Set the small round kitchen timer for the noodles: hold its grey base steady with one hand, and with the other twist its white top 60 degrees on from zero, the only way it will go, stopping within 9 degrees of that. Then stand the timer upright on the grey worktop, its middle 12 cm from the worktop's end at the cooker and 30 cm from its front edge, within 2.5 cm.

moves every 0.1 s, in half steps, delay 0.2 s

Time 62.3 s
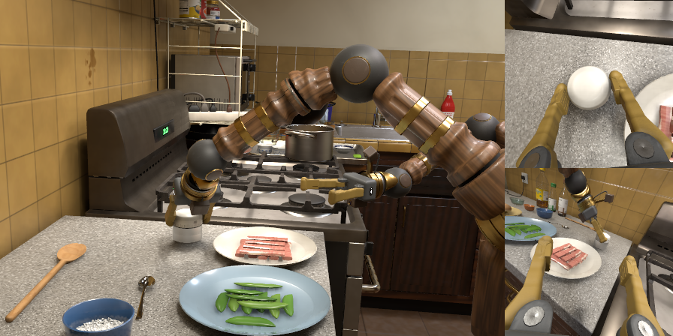C513 R536574522409500458458500591100e651545575 L469590513476572565594500534060e547509460

hold
L502500498500500500540
hold
hold
hold
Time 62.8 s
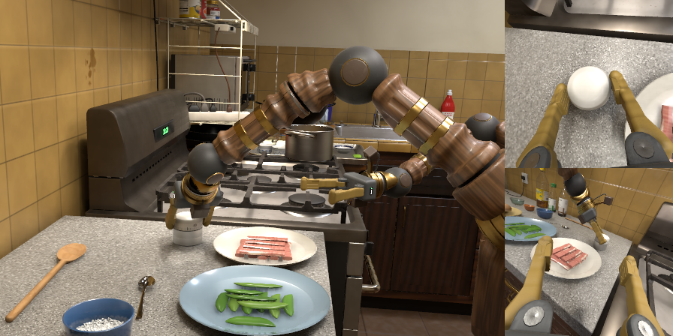C513 R536574522409500458458500591100e651545575 L469592513476572565594500534064e547509460

hold
hold
L503494494
L509482485
L512466473
L518446458
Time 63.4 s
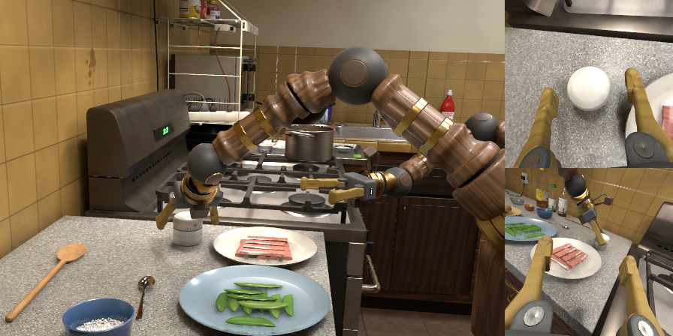C513 R536574522409500458458500591100e651545575 L469591513477572565594500534100e547509460

L521430446
L525422441
L523422442
L519432450
L516446458
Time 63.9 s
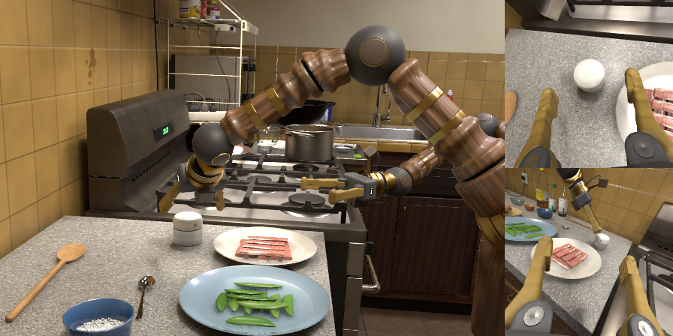C513 R536574522409500458458500591100e651546575 L472581505476572565594500534100e552501455

L512466473
hold
L503492494
hold
hold
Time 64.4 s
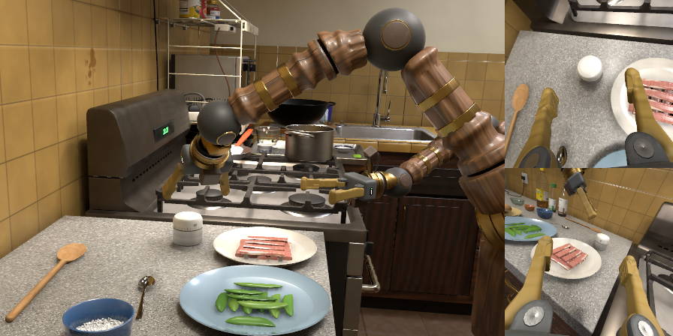C513 R536574522409500458458500591100e651546575 L475571498476572565594500534100e557495450

hold
hold
hold
hold
hold
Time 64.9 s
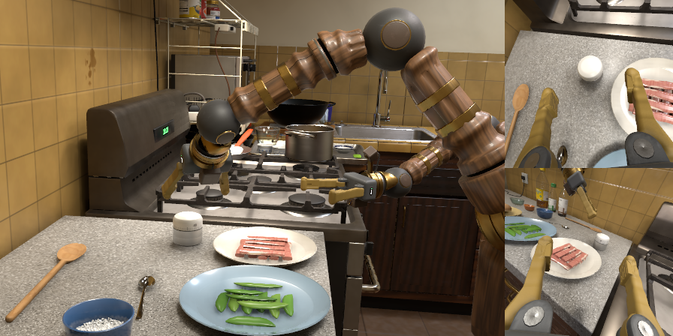C513 R536574522409500458458500591100e651545575 L475571498476572565594500534100e557495450

hold
hold
hold
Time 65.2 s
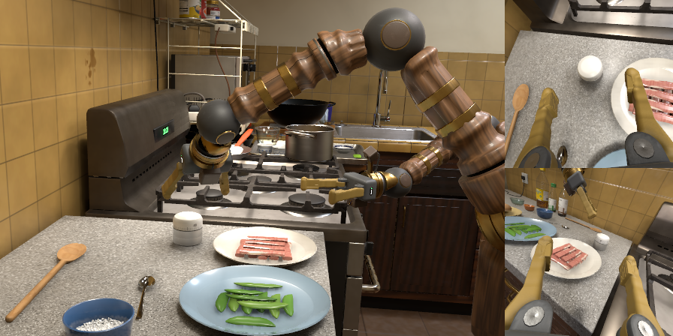C513 R536574522409500458458500591100e651545575 L475571498476572565594500534100e557495450

hold
hold
hold
hold
hold
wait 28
done
